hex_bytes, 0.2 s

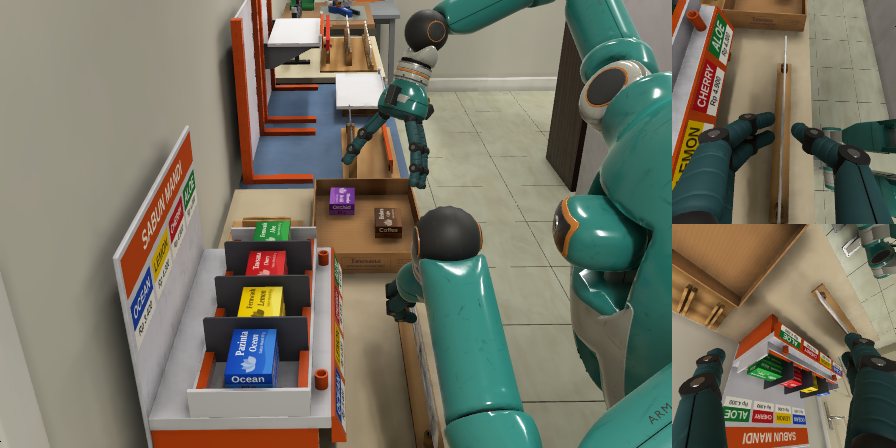R 75 453 1059, -31 88 -35, 75 0 -66, 126, tips 0 -76 146, 12 74 147, -12 74 147. L 117 546 779, 0 80 59, 100 0 0, 17, tips 0 17 144, 12 -18 145, -12 -18 145. Base. Camera 683, 0 47 88, 100 1 0

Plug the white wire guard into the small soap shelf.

8008008008008008000008008008008008008008008008007C07FC8FC806756805E2A80080980680080480C80080480C800800800
